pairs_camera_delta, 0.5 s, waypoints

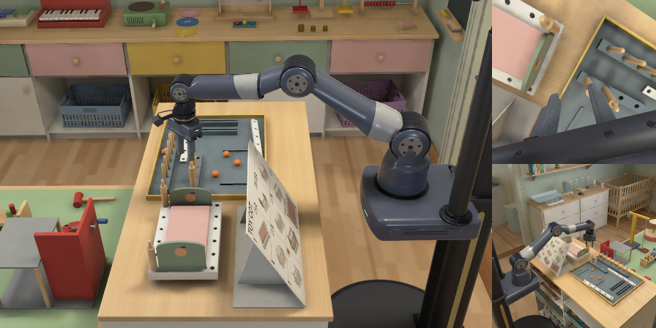R -187 -32 1793, -2 84 55, -69 -40 60, 40. Base. Camera 1196, -2 -81 -58

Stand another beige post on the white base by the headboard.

position x=+13 y=-30 z=+75 rotation rx=+12.4 ry=-20.1 rz=-23.7 | base forward=+0 left=+0 turn_left=+0.0
